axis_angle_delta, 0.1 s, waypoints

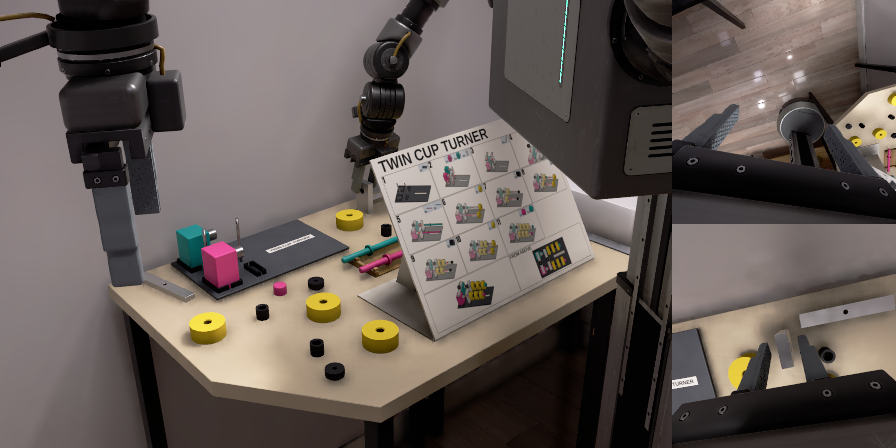R 247 -648 65, 17 -26 -95, -85 -53 0, 36. L 561 332 439, 0 0 -100, 0 -100 0, 110. Camera 466 846 668, -9 -90 -42, -99 12 -4

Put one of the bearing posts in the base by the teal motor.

right position: -0.1 -0.1 -1.0; rotation: 0.01 0.04 1.00 0.7
left position: 0.0 0.0 0.0; rotation: -0.06 -0.03 1.00 0.3
